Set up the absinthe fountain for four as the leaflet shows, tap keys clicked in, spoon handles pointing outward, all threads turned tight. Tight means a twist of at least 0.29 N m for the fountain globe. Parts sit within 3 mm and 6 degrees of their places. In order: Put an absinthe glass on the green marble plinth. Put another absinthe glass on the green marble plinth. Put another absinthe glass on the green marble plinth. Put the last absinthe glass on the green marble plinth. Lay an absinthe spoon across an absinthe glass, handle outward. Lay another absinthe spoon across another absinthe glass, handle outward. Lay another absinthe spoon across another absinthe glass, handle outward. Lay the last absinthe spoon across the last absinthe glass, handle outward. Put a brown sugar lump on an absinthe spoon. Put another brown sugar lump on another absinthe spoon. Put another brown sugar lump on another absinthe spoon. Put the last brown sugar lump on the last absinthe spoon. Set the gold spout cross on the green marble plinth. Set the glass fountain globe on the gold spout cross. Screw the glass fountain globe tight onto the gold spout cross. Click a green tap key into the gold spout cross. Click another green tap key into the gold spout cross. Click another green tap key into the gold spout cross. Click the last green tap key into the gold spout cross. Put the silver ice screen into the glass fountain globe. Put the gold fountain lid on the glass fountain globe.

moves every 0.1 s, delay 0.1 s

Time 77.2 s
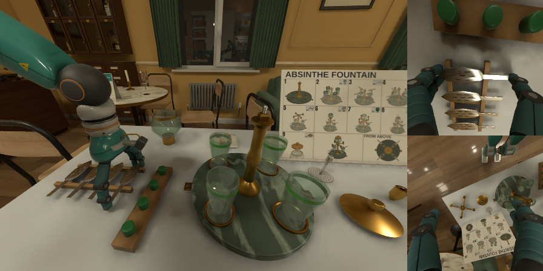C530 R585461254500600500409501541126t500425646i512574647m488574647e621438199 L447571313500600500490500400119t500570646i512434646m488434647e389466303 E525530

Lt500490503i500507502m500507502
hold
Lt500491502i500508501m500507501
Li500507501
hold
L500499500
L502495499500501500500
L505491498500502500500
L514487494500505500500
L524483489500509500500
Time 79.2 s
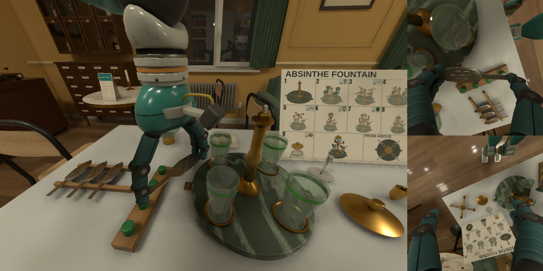C530 R585461254501600499409501541126t500425646i512574647m488574647e621438200 L491542294500600500435500424116t500568646i512436647m488435647e427459318 E525530

L528490487499511500500
L521498490499508500500
L512504495500505499500
L504507499
hold
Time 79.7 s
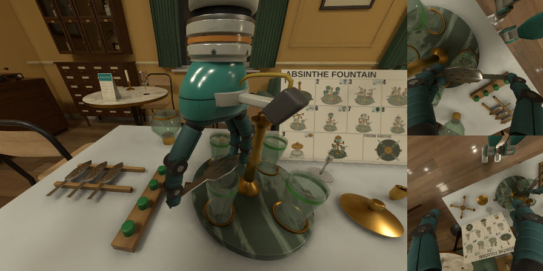C530 R585461254500600499409501541126t500425646i512574647m488574647e621438200 L503540288500600500423500436116t500568646i512436647m488435647e437460319 E525530

L500502500
hold
L500500500
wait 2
L500505500500500501500
L500510500
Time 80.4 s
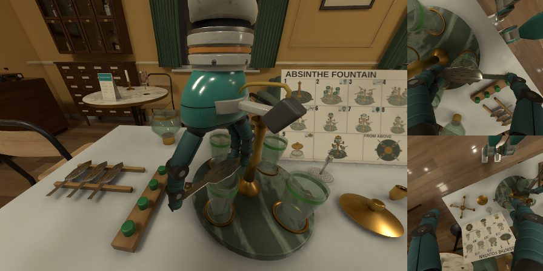C530 R585461254500600500409501541126t500425646i512574647m488574647e621438200 L503541289500600500423500436116t500568646i512436647m488435647e438461319 E525530

L500510500
L500506500
L500503500
hold
hold
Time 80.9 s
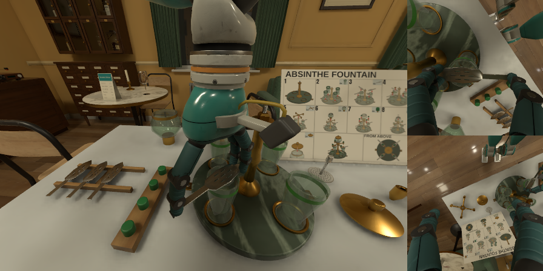C530 R585461254500600500409501541126t500425646i512574647m488574647e621438200 L503544289500600500423500436116t500568646i512436647m488435647e439463319 E525530

hold
L500501500t500496501i500503501m500504501
Lt500499500i500500501m500500501
L500500500t500501500i500498500m500498500
L500497500t500503500i500498500m500497500
L499491501t500504500i500497500m500497500
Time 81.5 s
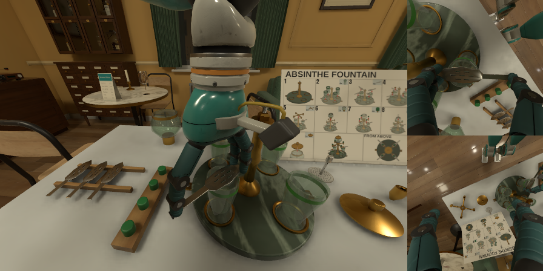C530 R585461254500600499409501541126t500425646i512574647m488574647e621438200 L503544288500600500423500436120t500570646i512434647m488433647e438463319 E525530

L495487502500499500500t500504500i500492500m500494500
L483491506500495500500t500504500m500494500
L471498510500490500500t500502500i500496500m500496500
L461507514500487500500m500499500e458497494
L456513517500486500500e453498491
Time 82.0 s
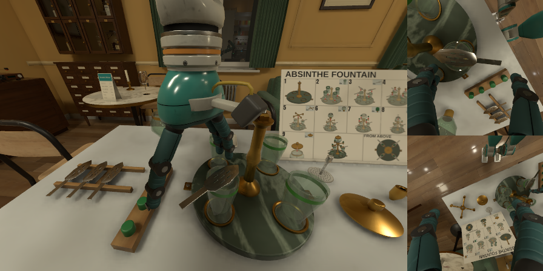C530 R585461254500600500409501541126t500425646i512574647m488574647e621438199 L491542293500600500432500426126t500575646i512426647m488426647e425460318 E525530

L454516517500485500500
L453516517500485500500
L454515518500485500500
L454516518500485500500
L454516518500485501500
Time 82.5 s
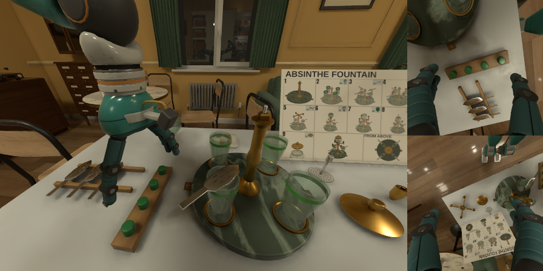C530 R585461254500600500409501541126t500425646i512574647m488574647e621438200 L466550302500600500456500410126t500575646i512426647m488426647e398460308 E525530

L454516518501485501500
L454515517501485500500
L455515516500485500500e473491477
L461514515500487500500e481492482
L468512513500490500500e488496487
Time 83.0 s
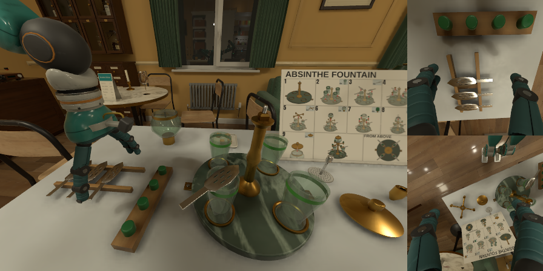C530 R585461254500600500409501541126t500425646i512574647m488574647e621438199 L441559312500600500482500402126t500575646i512426647m488426647e383457296 E525530

L476511509500492500500
L484509506500494500500
L492509503
L498508501
hold
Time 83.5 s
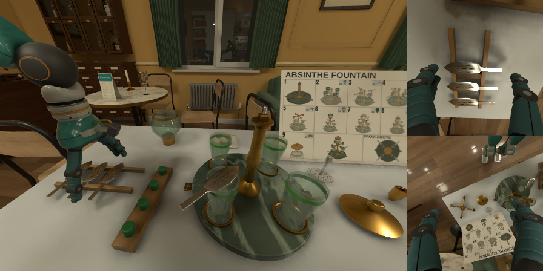C530 R585462254500600499409501541126t500425646i512574647m488574647e621438199 L434565314500600500491500400126t500575646i512426647m488426647e380458294 E525530

L500501500
hold
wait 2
L501508500t500495500i500505500m500505500
L501516500
L500516500
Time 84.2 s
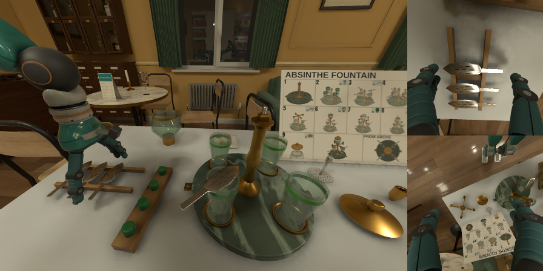C530 R585462254500600500409501541126t500425646i512574647m488574647e621438199 L434567314500600500491500400126t500573646i512429647m488429647e381460295 E525530

L500511500501501500500t500497499i500504499m500504499
L500506500t500497500i500504500m500504500
L500502500500500500500t500497500i500504500m500505500
Lt500499501i500501501m500501501
Lt500496502i500504501m500503501
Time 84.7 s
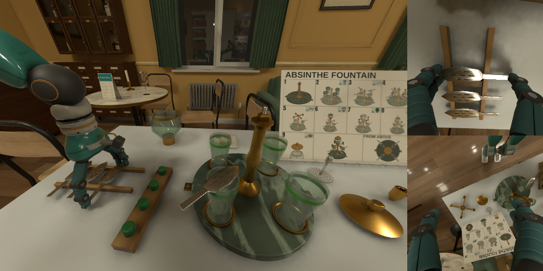C530 R585462254500600500409501541126t500425646i512574647m488574647e621438199 L434571314500600500490500400118t500569645i512434646m488434646e382462296 E525530

Lt500492503i500506502m500506502
Lt500490503i500507502m500507502
Lt500490502i500507502m500507502
Lm500507501
Li500507501
L500499500
L501492500
L505483498500499500500
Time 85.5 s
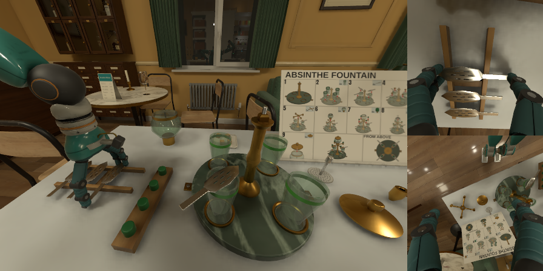C530 R585462254500600499409501541126t500425646i512574647m488574647e621438199 L434570314500600500490500400116t500568646i512435647m488435647e382461296 E525530

L517477492500496500500
L529475487500494500500
L537476484500492500500
L542477482500491500500e520500518
L544477481500491500500
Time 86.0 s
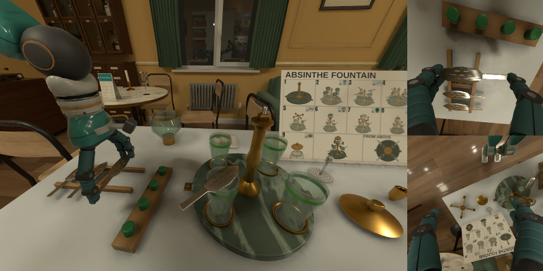C530 R585462254500600499409501541126t500425646i512574647m488574647e621438200 L450557307500600501502501400116t500568646i512435647m488435647e387459300 E525530

L545477481500491500500
L545477483500491500500
L545478483499490500500
L545477484499490500500e542498521
L545477485500491500500e545496518
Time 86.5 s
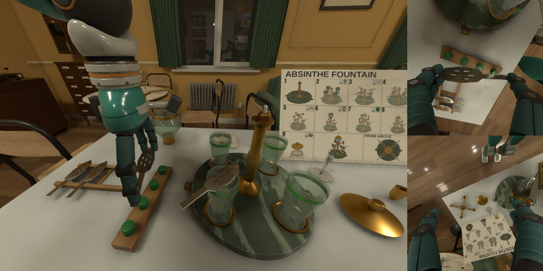C530 R585461254501600499409501541126t500425646i512574647m488574647e621438200 L475544298499600500520500402116t500568646i512435647m488435647e406459312 E525530

L546477486500491499500e547496515
L546477486500490499500e548495513
L546478487500490500500e549494510
L547477489500491500500e549492506
L547477490500491499500e547491502
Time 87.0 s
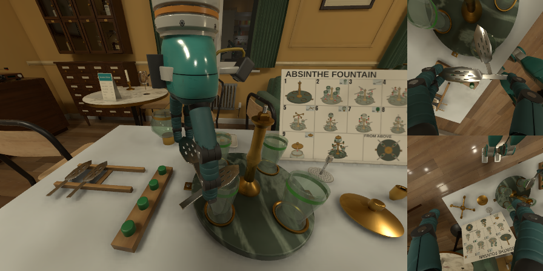C530 R585461254501600500409501541126t500425646i512574647m488574647e621438199 L500531291500600501537501407116t500568646i512435647m488435647e433456318 E525530

L547478490499491499500e546491499
L548476493500491499500
L547478494500490500500
L548481495500490500500
L550487496500491500500
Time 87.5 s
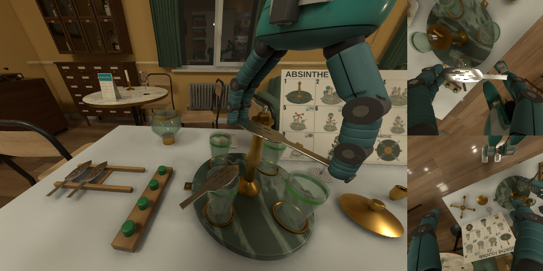C530 R585461254501600499409501541126t500425646i512574647m488574647e621438200 L526519287500600500554500416116t500568646i512435647m488435647e458451315 E525530

L547503496500491499500
L541520496500492499500
L529534498500495499500
L517540499501497499500
L507537500501498499500
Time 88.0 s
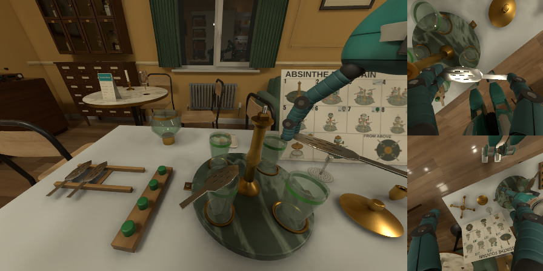C530 R585461254500600499409501541126t500425646i512574647m488574647e621438200 L545531285500600500564500423116t500568646i512435647m488435647e476459310 E525530

L502529500
L501519501
L500512500t500492502m500507502
L500505500
hold
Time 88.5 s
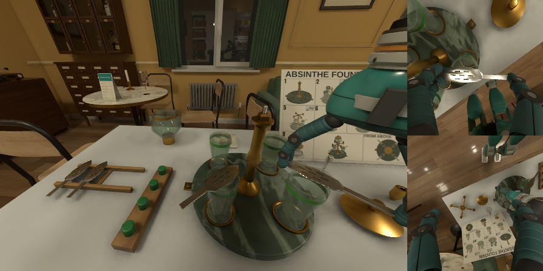C530 R585461254500600500409501541126t500425646i512574647m488574647e621438200 L546541285500600501564500423116t500568646i512435647m488435647e477465309 E525530

L500500500
hold
hold
L499505500499499501500
L499510501
L500510501
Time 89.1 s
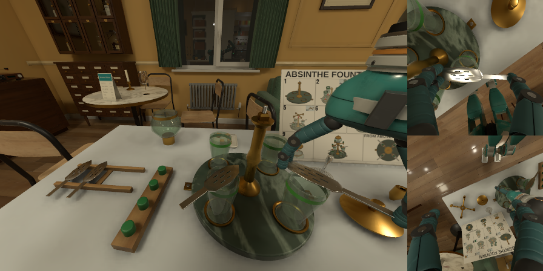C530 R585461254500600500409501541126t500425646i512574647m488574647e621438200 L546542285500600500565500424116t500568646i512435647m488435647e478467309 E525530

L501506500
L500503500
hold
L500500500
hold
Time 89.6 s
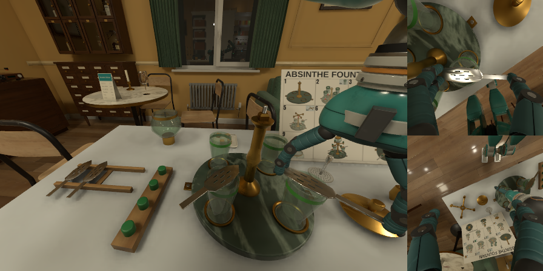C530 R585461254500600499409501541126t500425646i512574647m488574647e621438200 L546545285500600500565500424116t500569646i512435647m488435647e478468309 E525530

Lt500494501i500506501m500505501
Lt500498500i500502500m500502500
L500501500t500501500i500499500m500499500
L500500500t500502500i500497500m500497500
L500497500t500503500i500496500m500496500
L500489500t500504500i500496500m500496500
L500480500t500504500i500494500m500495500
L499467500t500503500m500496500
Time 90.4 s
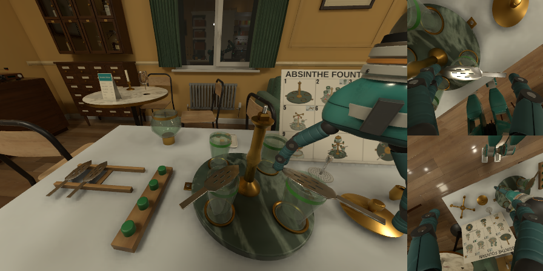C530 R585461254500600499409501541126t500425646i512574647m488574647e621438200 L546540285500600500565500424126t500574646i512429646m488429647e477465309 E525530

L497455501m500497500
L494449502500501500500e490467502
L490446504500502500500
L483448506500503500500
L476453510499504501500
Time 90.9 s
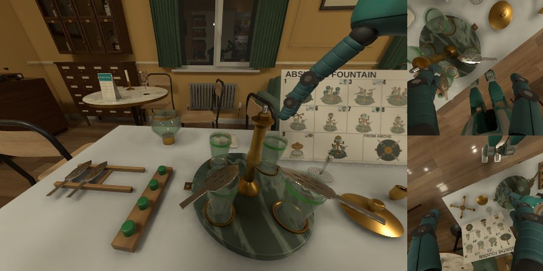C530 R585461254500600499409501541126t500425646i512574647m488574647e621438200 L541513287500600500563500422126t500575646i512426646m488426647e470449311 E525530

L466465514499507501500
L457478518500509501500
L452496520500509500500
L451510520500509500500
L452520519500509501500
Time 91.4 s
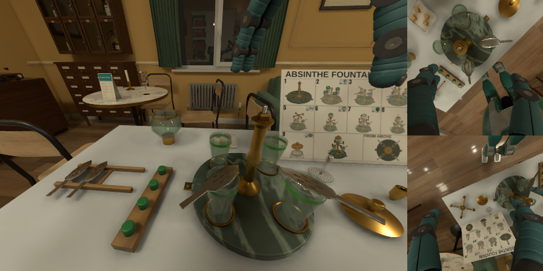C530 R585461254500600500409501541126t500425646i512574647m488574647e621438200 L518505297500600500550500413126t500575646i512426646m488426647e446446316 E525530

L454525518500508501500e452511503
L454528517500508501500e453510499
L455527515500509500500
L453528513500509500500
L453528511500508500500
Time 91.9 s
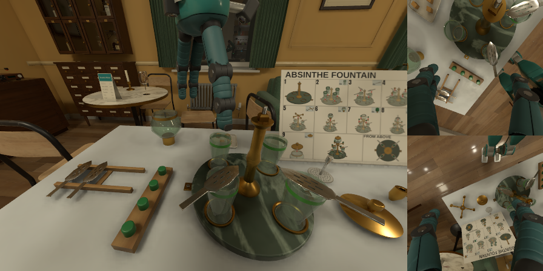C530 R585462254500600500409500541126t500425646i512574647m488574647e621438199 L493520305500600500535500406126t500575646i512426646m488426647e419453315 E525530

L453528510500508500500
L453528510500509501500
L453528509500509501500
L453528508500508500500
L452527507500508500500e463497475
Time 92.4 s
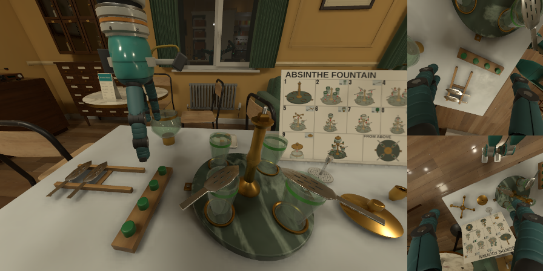C530 R585462254500600500409501541126t500425646i512574647m488574647e621438199 L466535310500600500519500402126t500575646i512426646m488426647e394457305 E525530

L453527507500508500500
L452527507500509500500
L452528506500509500500
L452528506501508500500
L453527505500508500500
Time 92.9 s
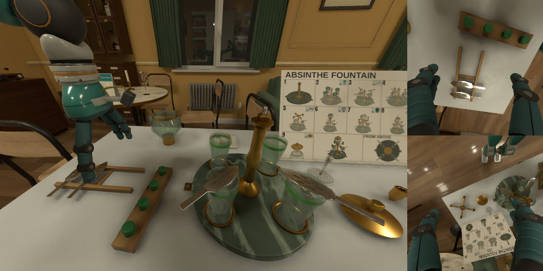C530 R585462254500600499409501541126t500425646i512574647m488574647e621438199 L440551314500600500503500400126t500575646i512426646m488426647e379455291 E525530

L457524504500508500500
L462522503500507501500
L471519503501505501500
L480515502500503500500
L489512501500502500500
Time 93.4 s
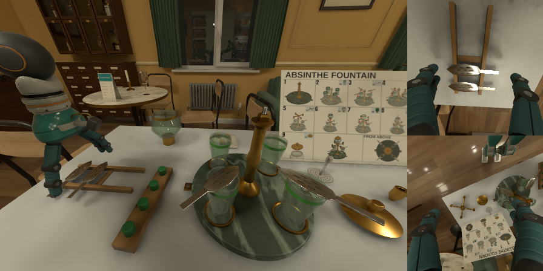C530 R585462254500600500409501541126t500425646i512574647m488574647e621438199 L421562315500600500492500400126t500575646i512426646m488426647e374454285 E525530

L496510500
hold
hold
L501500500
hold
hold
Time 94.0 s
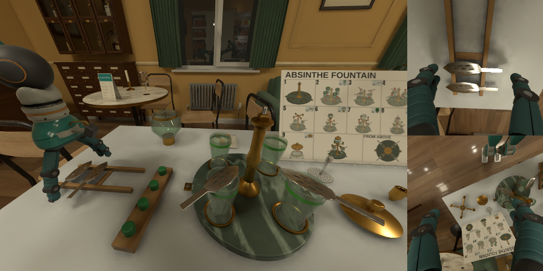C530 R585462254500600500409501541126t500425646i512574647m488574647e621438199 L420565315499600500491500400126t500575646i512426646m488426647e374455286 E525530

hold
L501506500t500495500i500505500m500505500
L501511500500501499500
L500513500i500505500
L500512501t500496500i500504500m500504500
L501510500i500505500m500504500
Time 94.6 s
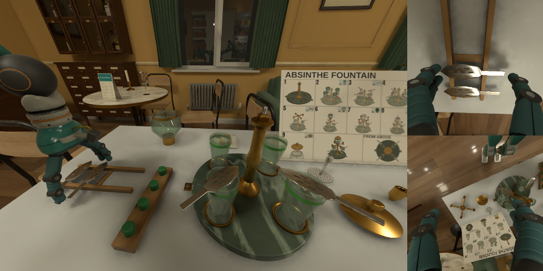C530 R585462254500600499409501541126t500425646i512574647m488574647e621438199 L421569315500600500490500400122t500570646i512431647m488431647e375458288 E525530

L500506500t500497500m500504500
Lt500501500i500500501m500501500
Lt500496501i500502501m500502501
L500501500t500492503i500505502m500505502
Lt500490503i500508502m500507502
hold
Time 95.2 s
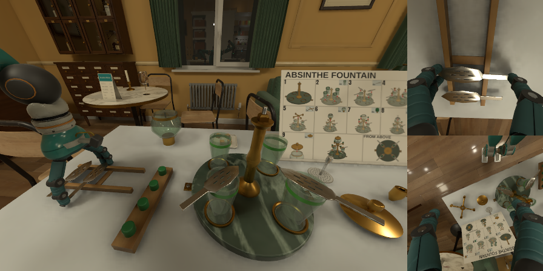C530 R585462254500600499409501541126t500425646i512574647m488574647e621438199 L421571315500600500490500400116t500568646i512435647m488435647e375460288 E525530

Li500508501m500507501
hold
L500499500i500507501
L500492500
L501482500
L504469501500497500500
L510460502500495500500
L519457505500490500500
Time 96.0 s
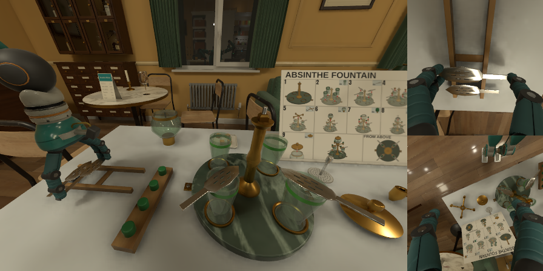C530 R585462254500600499409501541126t500425646i512574647m488574647e621438199 L422561316500600500493500400116t500568646i512435647m488435647e373453284 E525530

L529460507499484500500
Re500500501 L539469510499479500500e513500517
L546479512500476500500
L550488513500474500500
L551493513500472500500
